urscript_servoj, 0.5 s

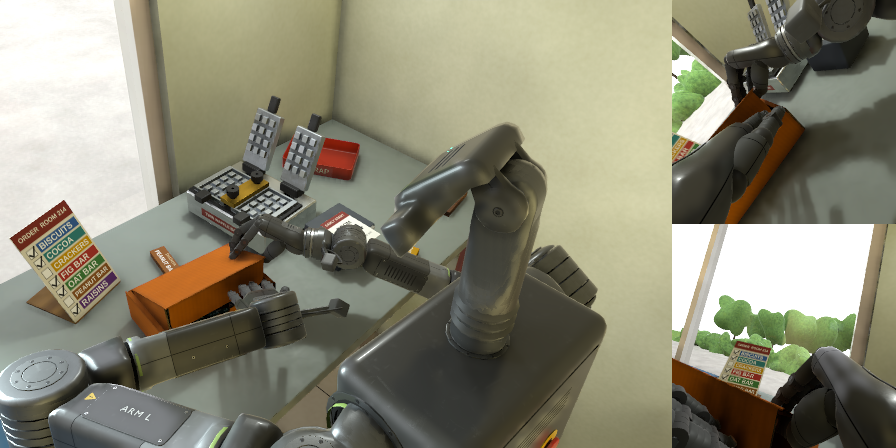R joints 29 31 -33 106 54 -19 11, 549 -45 120, 42 71 -56, 67 18 72, 3, tips 11 30 124, 20 47 124, 3 50 125, -13 52 120, -27 49 109. L joints 86 29 -98 131 33 -78 84, 384 0 70, 10 -5 -99, -90 43 -11, 29, tips 56 -104 74, 27 -144 97, 4 -151 105, -17 -143 99, -40 -123 85. Torso joints 247. Base. Camera -142 413 870, 53 -57 -63, -68 -73 8
servoj([0.5131, 0.5467, -0.5812, 1.8462, 0.9397, -0.3248, 0.1908]) # right
rq_move(246) # right
set_thumb([0.011, 0.030, 0.124]) # right
set_index([0.020, 0.047, 0.124]) # right
set_middle([0.003, 0.050, 0.125]) # right
set_ring([-0.013, 0.052, 0.120]) # right
set_little([-0.027, 0.049, 0.109]) # right
servoj([1.4998, 0.5119, -1.7078, 2.2908, 0.5744, -1.3700, 1.4591]) # left
rq_move(179) # left
set_thumb([0.056, -0.104, 0.074]) # left
set_index([0.027, -0.144, 0.097]) # left
set_middle([0.004, -0.151, 0.105]) # left
set_ring([-0.017, -0.143, 0.099]) # left
set_little([-0.040, -0.123, 0.085]) # left
set_torso([0.247])
set_base([0.000, 0.000, 0.0000])

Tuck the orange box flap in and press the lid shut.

servoj([0.5073, 0.5801, -0.6304, 1.8361, 0.9787, -0.2397, 0.1367]) # right
rq_move(255) # right
set_thumb([0.012, 0.052, 0.116]) # right
set_index([0.020, 0.040, 0.122]) # right
set_middle([0.005, 0.038, 0.118]) # right
set_little([-0.027, 0.050, 0.109]) # right
servoj([1.5209, 0.5583, -1.7047, 2.3523, 0.6146, -1.3632, 1.4329]) # left
rq_move(175) # left
set_thumb([0.055, -0.104, 0.075]) # left
set_index([0.026, -0.143, 0.097]) # left
set_middle([0.004, -0.154, 0.101]) # left
set_ring([-0.020, -0.145, 0.097]) # left
set_base([0.000, 0.000, 0.0001])
